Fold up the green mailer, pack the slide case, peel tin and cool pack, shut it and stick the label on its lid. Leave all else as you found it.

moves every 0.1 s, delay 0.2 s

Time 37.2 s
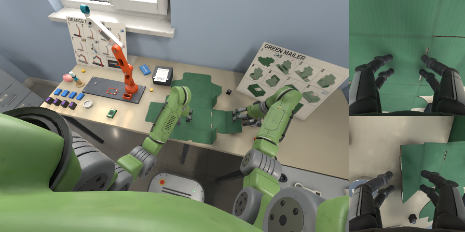C560 R594670344465593510407464512060t518462646i518538647m482538647r482462647e575623274 L512674352506598517401503515061t518538647i518462646m482462647r482538647e469638281

R471502504
R472502505
R475501504t501499501
R479501503
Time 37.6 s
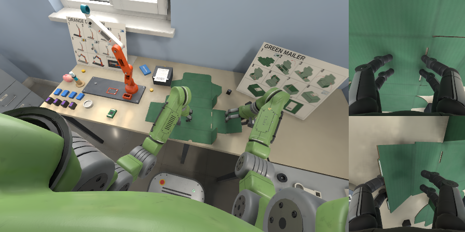C560 R584671346466594510407465512060t518462646i518538647m482538647r482462647e571626273 L512674352506598517401503515061t518538647i518462646m482462647r482538647e470638281

R482502503
R482502502
R481503502
R480503503r500503500
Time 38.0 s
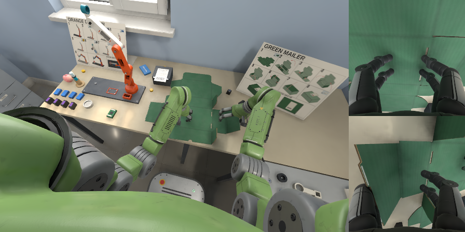C560 R576671347467594510407466512061t519461647i518538647m482538647r482460646e568627272 L512674352506598517401503515061t518538647i518462646m482462647r482538647e470638281

R479503503t499502500
R480500502t499506500i500495500m500495500r500508500
R482493502500500501500t499517498i500485497m500485497r500521498
R483488502499500499500t500528496i500473493m500473493r500535495 Lt501499500
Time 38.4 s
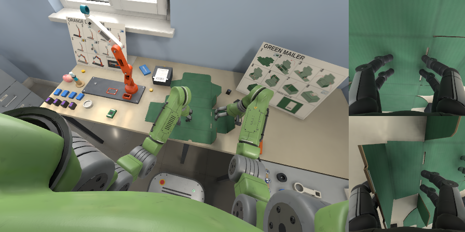C560 R570671348468594510406467512070t519452647i518538647m482538647r482452646e565628272 L511674353505598517401503515060t518539647i518463646m482462647r482538647e469638281

R482484502499500496500t500526497i500480495m500480495r500531496 Li500483503
R482485503499500495500t500515498i500495499m500495499r500518498 Lt500498500
R485486503499500496500t500502500i500504502m500504502r500506500 Li500484503
R496489501t500494503i500515505m500515505r500491504
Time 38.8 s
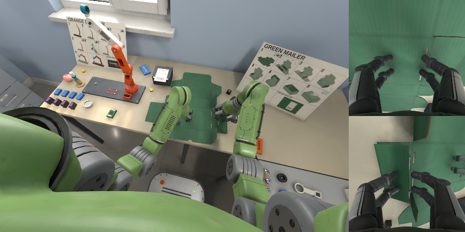C560 R565665349474596510405473513024t518475644i518515642m482515642r482478643e563627271 L512674352506598517401503515061t519538647i518462646m482462647r482538647e470638281

R514493498500500502500t500490503i500518504m500518504r500484504
R529494496500499504500t500488502i500517503m500517503r500479503
R535489495501499505500r500482500
R535482495501500504500t500495500i500505500m500505500r500494499
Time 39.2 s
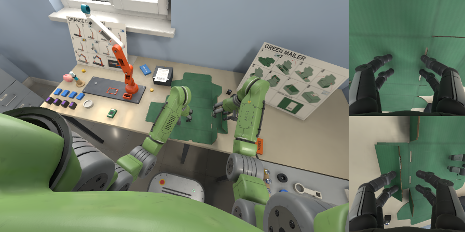C560 R567661348475596509404474513047t519468647i518531647m482531647r482468647e562625272 L512674352506598517401503515060t519537647i518461647m482462647r482538647e470638281

R534474496500500503500r500502499 Li500485502
R528467497t500500499r500505500 Li500485502
R519461498t500501500r500504500
R510467498500500499500
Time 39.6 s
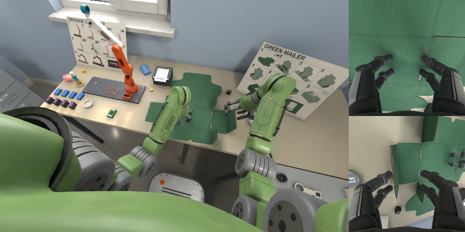C560 R581652346469595510406468512060t519461647i518538647m482538647r482459647e569619274 L512674352506598516401503515060t519538647i518462647m482462647r482538647e470638281

R504484499
R501497500
R500501501499500500500 Lt500501500
hold
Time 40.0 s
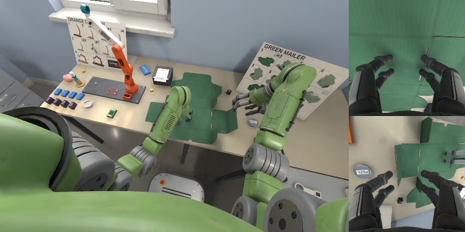C560 R585641345470595510406469512060t519462647i518538647m482538647r482461647e572609275 L512674352506598517401503515060t519538647i518462647m482462647r482538647e470638281

R500500501
hold
R500511500500500501500e500504497 Li500485501
R499530500500500503500e499515495 Le500502496
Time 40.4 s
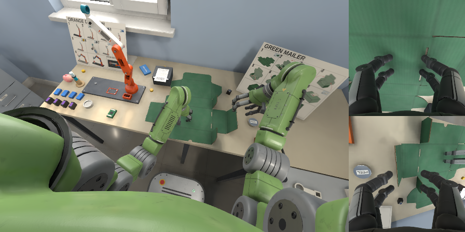C560 R585641346470595510406469513060t519462647i518538647m482538647r482461647e572608275 L512674352506598516401503515061t519538647i518462647m482462647r482538647e470638281

R496543500501500504500e498523493 Le500501496
R493544501501500503500e496525493 Le499500496
R489541502e494524493 Li500486502e499500496
R485538502e492521493 Le499500496
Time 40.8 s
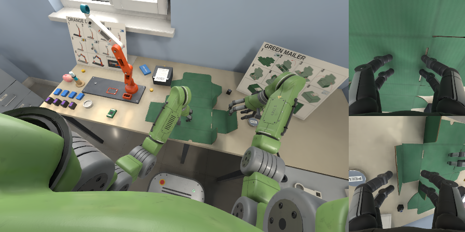C560 R584654345466594510407465512060t519462647i518538647m482538647r482461647e571613274 L512674352506598516401503515061t519538646i518461646m482462647r482538647e470638281

R483531502
R482521503
R483511503 Le499508496
R486505502
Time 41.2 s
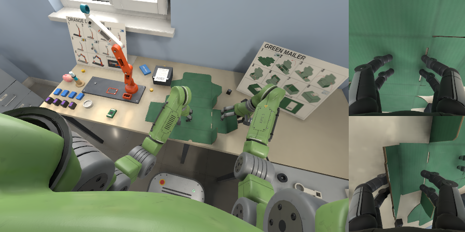C560 R577668346466593510407465512060t519462647i518538647m482538647r482462647e568621271 L512674352505598517401503515061t519538646i518461646m482462647r482538647e469637281

R489498501
R492493501500500501500r500502500 Lt499500500
R492487501500500500500r500503500 Li500486503
R490482502500500498500r500504500
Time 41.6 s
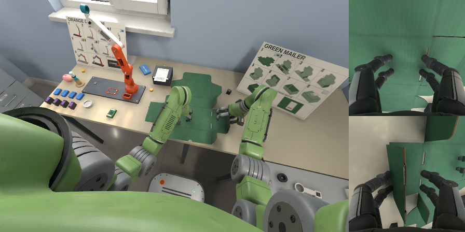C560 R572669347466594510407465512062t518460647i518538647m482538647r482459647e566623271 L512674352505598517401503515061t519538646i518462646m482462647r482538647e469637281

R486480502499500496500t500504500
R482480503499501495500t500506500r500505500
R478482504499501494500t500507499r500506499 Lt501499501i500485503
R476484504498500494500r500506499
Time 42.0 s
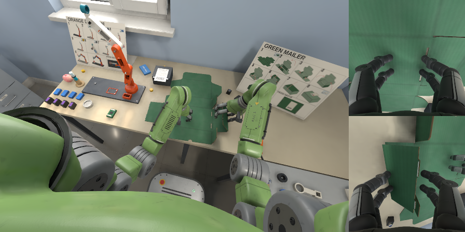C560 R568661348471595510406470513064t518458647i518538647m482538647r482459647e564621271 L512673352506598517401503515060t518538646i518462646m482462647r482538647e469637281

R482489503498500495500t500505499r500503500
R491495502r500499500
R505502500500500501500
R520507497501500504500t500501500r500498500 Lt500501500
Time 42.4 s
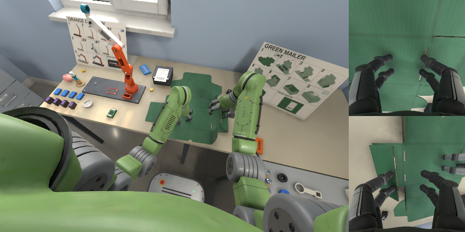C560 R561656349479597509403478514058t518464646i518538647m482538647r482464646e560619272 L512673352506598517401503515060t518537647i518461647m482462647r482538647e470637281

R531507495501500505500
R535504495501499506500t500499500 Lt501501499
R535494495500499505500 Li500486502
R534479495500500504500t500498500
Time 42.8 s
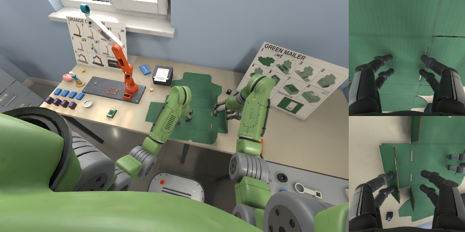C560 R569657348474596510405473513057t518465646i518538647m482538647r482463646e563619272 L512673352506598517401503515060t518538647i518462647m482462647r482538647e470637281

R528465497
R519457498500500500500t500498501e508463504 Le500504496
R510464499500500498500e503465502 Lt499500500e500505496
R504482499t500499500
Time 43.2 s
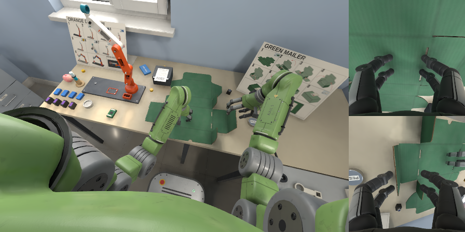C560 R582647346469595510406468513059t518463646i518538647m482538647r482463646e569613273 L512673352506598516401503515060t519538646i518462647m482462647r482538647e469637281

R501497500
Lt500500501
hold
R501508500t500505500i500495500m500495500r500505500
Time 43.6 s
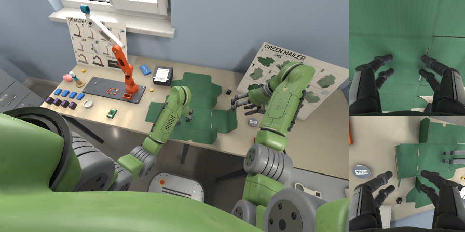C560 R584640345471595510406469513060t518462646i518538647m482538647r482463646e570604273 L512674352506598516401504515060t518538646i518462647m482462647r482538647e470638281

R505522500500500501500
R507532500501500501500t500505500i500495500m500495500r500505500
R508535500502500501500t500505500i500495500m500495500r500505500
R504534500t500505500i500494500m500494500r500505500 Lt500501500
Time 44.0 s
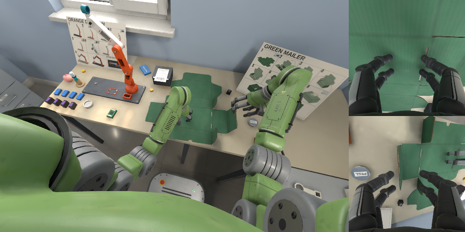C560 R585646345470595510406469513052t518466646i518534647m482534647r482466646e571607273 L512674352506598517401503515060t518538647i518462647m482462647r482538647e470638281

R498531500501500501500t500505500r500505500
R492528501t500505500i500494500m500494500r500505500
R491527502t500505500i500494500m500494500r500505500
R493520502t500505500i500494500m500494500r500505500
